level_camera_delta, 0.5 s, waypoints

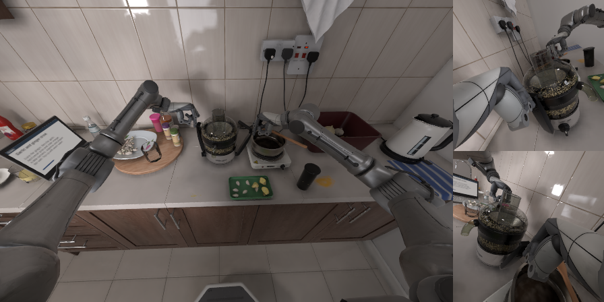R 133 429 578, -42 91 8, -57 -33 76, 0, tips 22 48 87, 19 52 135, 6 47 80, -11 44 71. L -152 414 629, 41 91 -8, -80 32 -50, 0, tips 22 -47 87, 20 -44 131, 7 -47 80, -11 -44 72. Base. Head -3 43. Camera 599, 0 68 73, 100 0 0

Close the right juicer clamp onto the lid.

R464488506t500501500i500499500m500499501r500500500 L500500500500500500500t500500500i500499501m500501500r500500501 B500500500
